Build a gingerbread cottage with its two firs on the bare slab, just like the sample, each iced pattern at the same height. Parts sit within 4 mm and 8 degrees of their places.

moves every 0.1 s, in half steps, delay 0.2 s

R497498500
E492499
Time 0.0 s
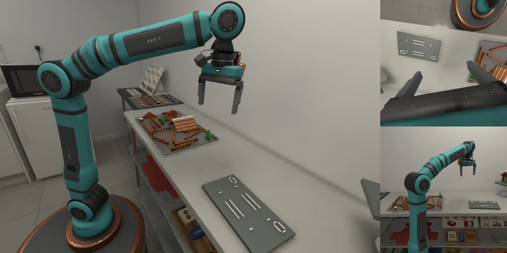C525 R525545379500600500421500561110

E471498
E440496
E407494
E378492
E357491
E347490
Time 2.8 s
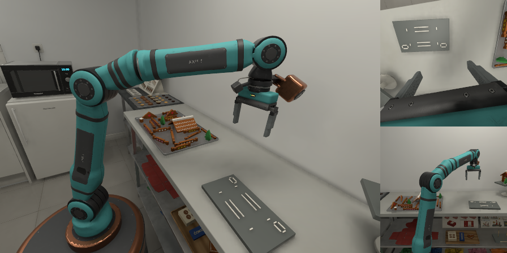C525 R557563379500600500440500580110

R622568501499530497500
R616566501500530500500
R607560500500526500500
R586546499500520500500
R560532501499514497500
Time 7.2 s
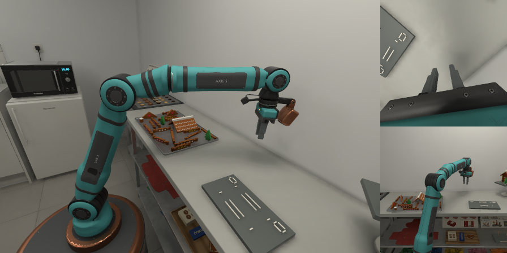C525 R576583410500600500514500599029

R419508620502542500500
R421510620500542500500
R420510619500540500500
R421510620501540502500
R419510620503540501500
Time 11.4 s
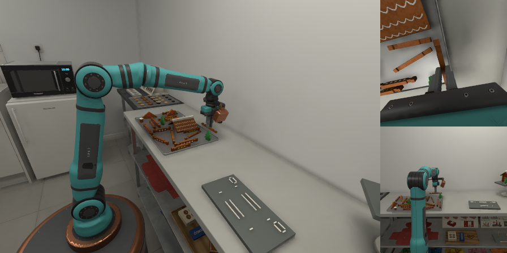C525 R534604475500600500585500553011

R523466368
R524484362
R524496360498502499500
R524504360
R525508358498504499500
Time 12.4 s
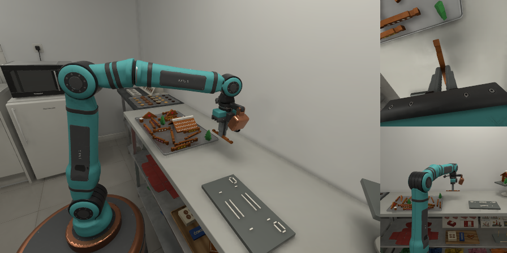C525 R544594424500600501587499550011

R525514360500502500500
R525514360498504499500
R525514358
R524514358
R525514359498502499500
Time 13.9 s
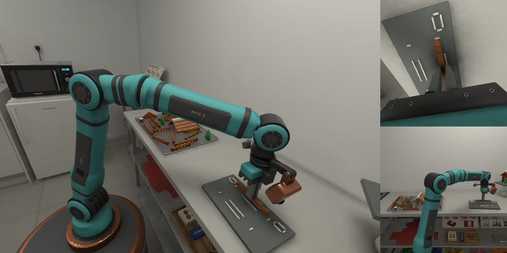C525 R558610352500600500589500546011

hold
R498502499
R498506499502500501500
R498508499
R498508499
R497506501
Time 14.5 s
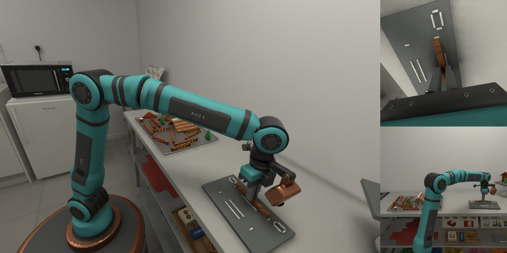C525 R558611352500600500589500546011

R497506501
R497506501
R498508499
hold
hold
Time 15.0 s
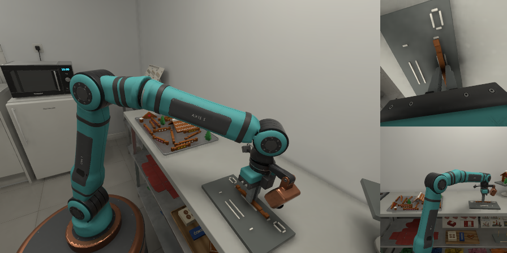C525 R558613352500600500589500546011

R498500499499500502500
R497492501
R499490502
hold
hold
R498498499
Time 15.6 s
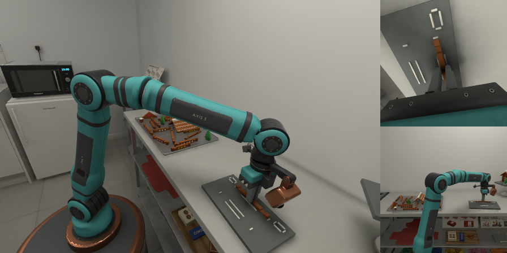C525 R558612352499600500589501546011

R498502499
R498506499
R498508499
R498508499
hold
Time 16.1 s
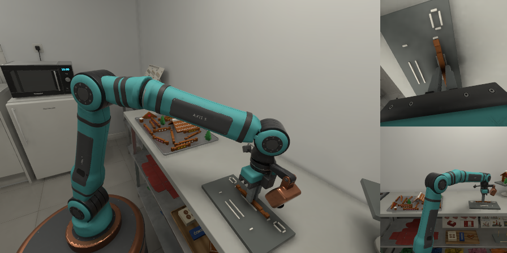C525 R558613352499600500589501546011

hold
hold
R497498501
hold
hold
R497498501500500500513
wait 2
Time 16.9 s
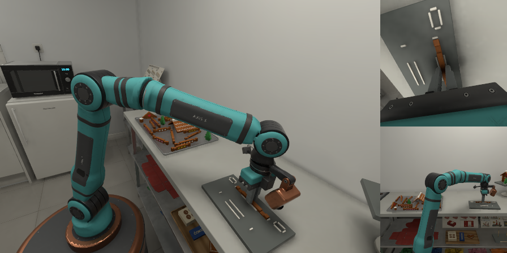C525 R558614352499600500589501546011

hold
R496482500
R495454504501504498500
R487434525500514496500
R474428559500526496500
R461442590501534498504
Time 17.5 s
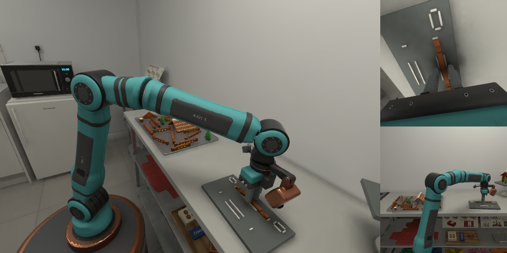C525 R558612352499600500589501546024

R452458614500538500500
R447472623500536500500
R447478628500534500500
R446482629502534500500
R445484629502534500500
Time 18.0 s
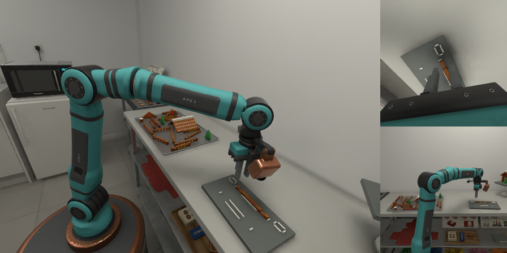C525 R551601369500600499597500525024

R445484629502534500500
R444484631502532500500
R445482631502532500500
R445484631502532500500
R445482630502534500500
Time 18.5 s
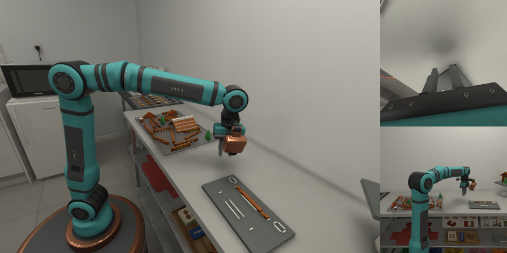C525 R540598396500600499600500501028

R446484629500534500500
R445484630500534500500
R445484630502532502500
R444486630502532501500
R446486630502534501500
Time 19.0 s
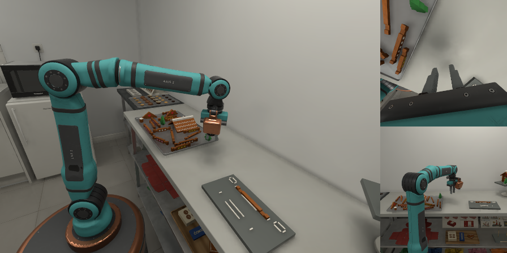C525 R530595423501600499597499477028

R445490632502534499500
R446494631502534499500
R446510628502534499500
R449532620503538501500
R457560601503536501500
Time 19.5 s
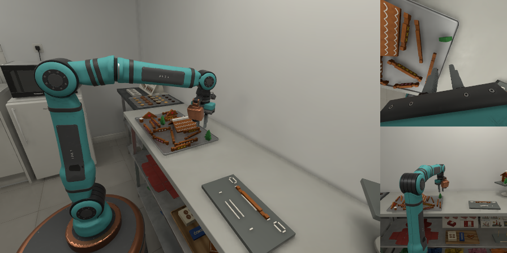C525 R519593450501600499589499454028

R470584572501528502500
R484588542501518502500
R492576519
R495550507
R496524501
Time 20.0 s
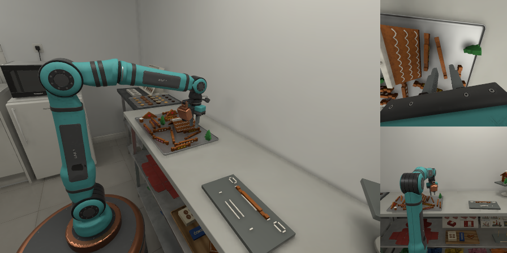C525 R511605469500600499577499436028

hold
hold
hold
R500512500
R500524500
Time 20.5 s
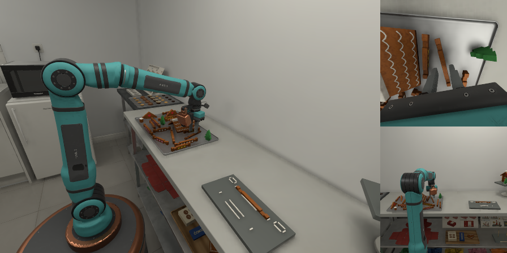C525 R511612470500600500576500435028

R500528500500502500500
R499522498
hold
hold
hold
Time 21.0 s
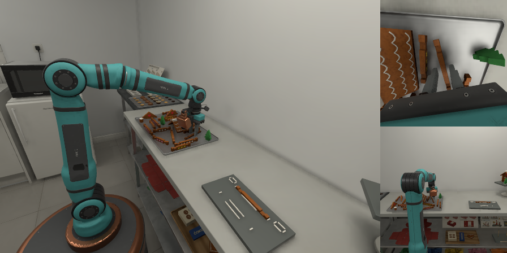C525 R511616470500600500575500434028

R497498500500500497488
hold
hold
R497496500500500500500
hold
hold
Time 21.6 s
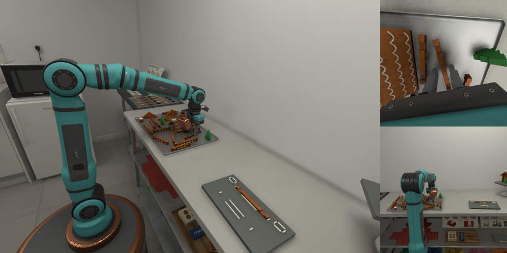C525 R511617470501600500575499434028

R499498498
R499498498500500500484
hold
hold
hold
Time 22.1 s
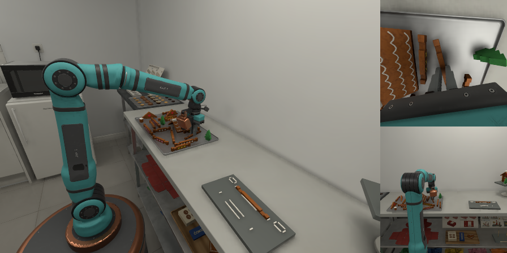C525 R511617469500600500575500434011

R497482500
R497454500
R499422490500494500500
R503398470500484500500
R513398441500474500500
R519416409500468500500
R527442384500466500500
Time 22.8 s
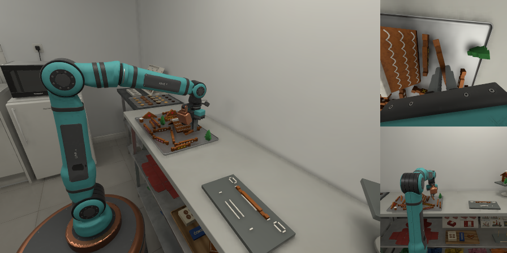C525 R511607468500600500577500436011

R530462370500466500500
R531476364499466498500
R531486360497466499500
R531494358497466499500
R533500358497466499500
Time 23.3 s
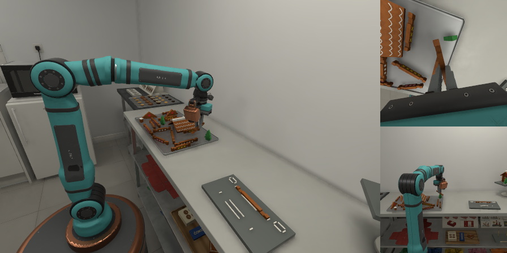C525 R517595446500600501590501456011

R534506360497468499500
R532510360497468499500
R531512359498468499500
R531512358498466498500
R531512359498466498500
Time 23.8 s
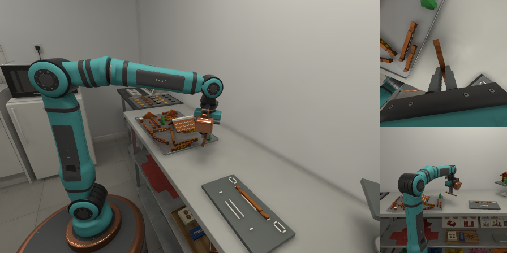C525 R524595418500600501598500479011

R532512359498466500500
R533512360498466500500
R533512359498466500500
R532514359498468498500
R531514360498468498500
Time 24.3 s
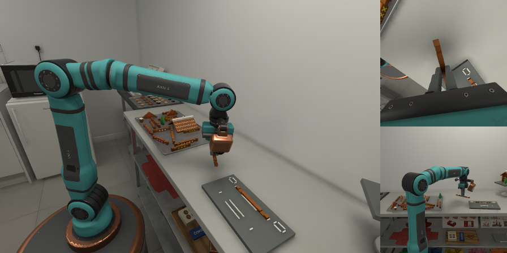C525 R531597389500600501600500503011

R532514359498466500500
R532516359498466500500
R529524369498464500500
R526540385498464499500
R518548413498468499500
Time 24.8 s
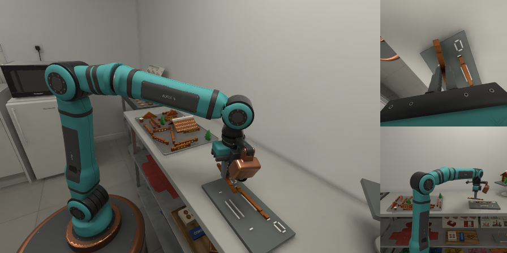C525 R538600361500600501596500527011

R510552446498478499500
R503542475
R500524491
hold
hold
